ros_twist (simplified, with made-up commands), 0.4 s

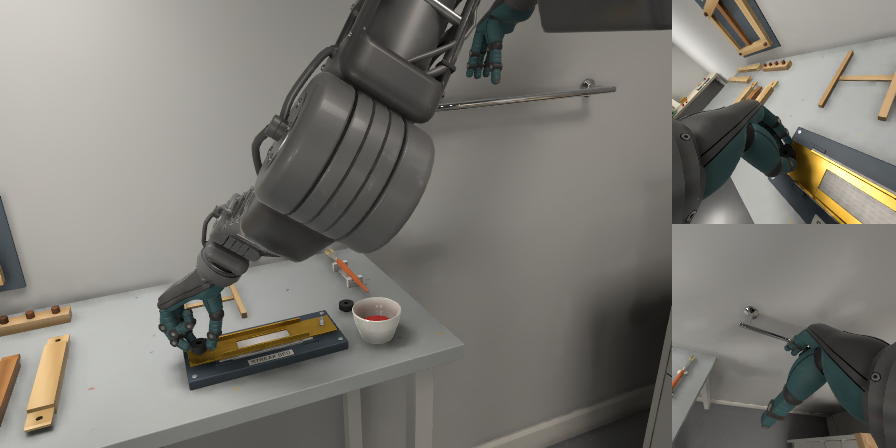R 409 -23 394, 6 12 -99, 97 -24 3, 96, tips 15 -12 123, 21 106 124, 4 106 125, -13 107 122. L 285 550 46, 0 0 -100, -51 -86 0, 21, tips 16 -27 125, 24 -61 125, 6 -64 125, -10 -43 56. Camera -428 551 477, 89 -29 -35, -33 -94 -5

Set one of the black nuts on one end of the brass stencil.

right_twist: {linear: {x: 0.000, y: 0.000, z: 0.000}, angular: {x: 0.00, y: 0.00, z: 0.00}}
right_gripper: {position: 0.096}
right_thumb: {thumb_x: 0.000, thumb_y: 0.000, thumb_z: 0.000}
right_index: {index_x: 0.000, index_y: 0.000, index_z: 0.000}
right_middle: {middle_x: 0.000, middle_y: 0.000, middle_z: 0.000}
right_ring: {ring_x: 0.000, ring_y: 0.000, ring_z: 0.000}
left_twist: {linear: {x: 0.000, y: 0.000, z: 0.000}, angular: {x: 0.00, y: 0.00, z: 0.00}}
left_gripper: {position: 0.039}
left_thumb: {thumb_x: 0.001, thumb_y: 0.030, thumb_z: 0.002}
left_index: {index_x: 0.001, index_y: -0.034, index_z: 0.001}
left_middle: {middle_x: 0.000, middle_y: -0.027, middle_z: 0.000}
left_ring: {ring_x: 0.000, ring_y: 0.002, ring_z: 0.008}
